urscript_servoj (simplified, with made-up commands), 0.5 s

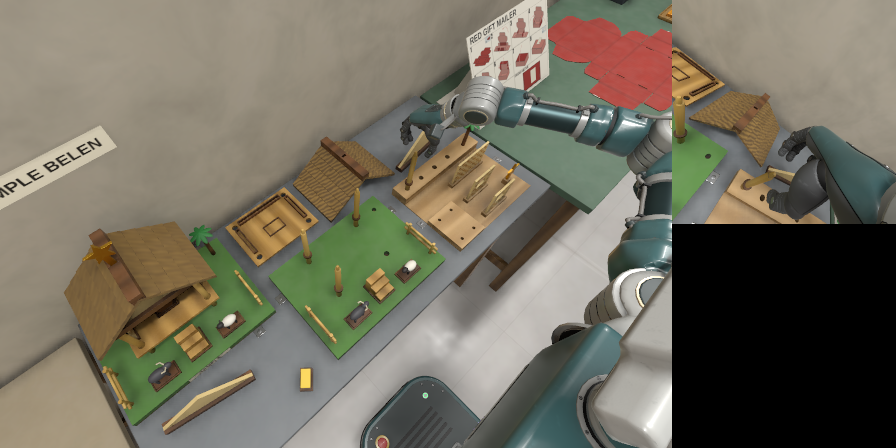R joints 83 77 -86 102 69 -55 32, 559 -366 210, 0 0 -100, 100 -1 0, 49, tips 15 15 124, 24 78 125, 6 79 125, -10 40 66, -21 39 59. Torso joints 737. Base. Camera 213 198 897, 39 -33 -86, -67 -74 -2
servoj([1.4489, 1.3481, -1.5067, 1.7863, 1.2028, -0.9537, 0.5587])
rq_move(125)
set_thumb([0.015, 0.015, 0.124])
set_index([0.024, 0.078, 0.125])
set_middle([0.006, 0.079, 0.125])
set_ring([-0.010, 0.040, 0.066])
set_little([-0.021, 0.039, 0.059])
set_torso([0.737])
set_base([0.000, 0.000, 0.0000])

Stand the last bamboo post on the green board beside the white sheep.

servoj([1.3565, 1.3291, -1.5379, 1.7607, 1.1268, -0.8457, 0.6070])
rq_move(221)
set_thumb([0.015, 0.033, 0.124])
set_index([0.024, 0.057, 0.125])
set_middle([0.006, 0.057, 0.125])
set_base([0.000, 0.000, 0.0001])
